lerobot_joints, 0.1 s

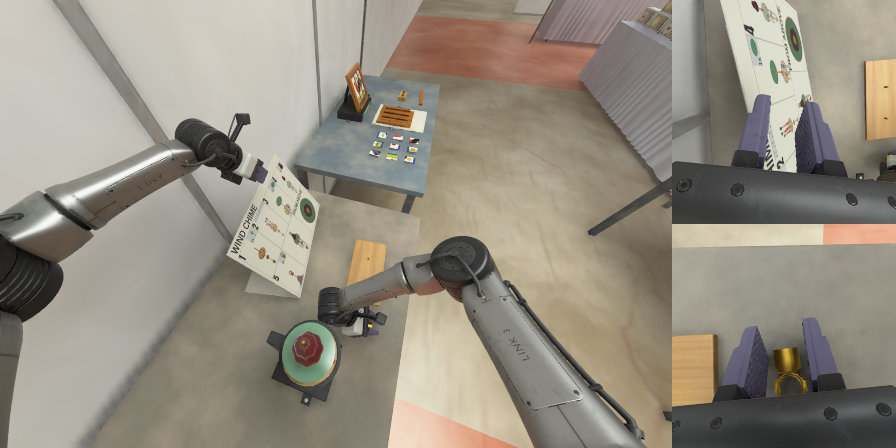R joints 76 9 -126 90 -96 96 -168, 391 -129 29, -17 -68 -72, -97 23 1, 32. L joints 97 30 -97 71 -88 56 9, 725 161 352, 46 -30 -84, -54 -84 0, 25. Torso joints 407. Base. Camera 234 -7 748, 60 -6 -79, -9 -100 0
{"right_j1.pos": 76.3, "right_j2.pos": 8.9, "right_j3.pos": -126.4, "right_j4.pos": 90.3, "right_j5.pos": -96.4, "right_j6.pos": 95.6, "right_j7.pos": -168.1, "right_grip.pos": 34, "left_j1.pos": 97.1, "left_j2.pos": 30.4, "left_j3.pos": -97.4, "left_j4.pos": 70.8, "left_j5.pos": -87.6, "left_j6.pos": 55.7, "left_j7.pos": 8.6, "left_grip.pos": 26, "t1.pos": 406.8, "forward.pos": 0.0, "left.pos": 0.0, "turn_left.pos": 0.0}

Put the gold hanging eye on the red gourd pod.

{"right_j1.pos": 75.6, "right_j2.pos": 8.5, "right_j3.pos": -126.8, "right_j4.pos": 89.4, "right_j5.pos": -97.1, "right_j6.pos": 95.1, "right_j7.pos": -168.0, "right_grip.pos": 34, "left_j1.pos": 97.1, "left_j2.pos": 30.4, "left_j3.pos": -97.4, "left_j4.pos": 70.8, "left_j5.pos": -87.6, "left_j6.pos": 55.7, "left_j7.pos": 8.6, "left_grip.pos": 26, "t1.pos": 406.9, "forward.pos": 0.0, "left.pos": 0.0, "turn_left.pos": 0.0}
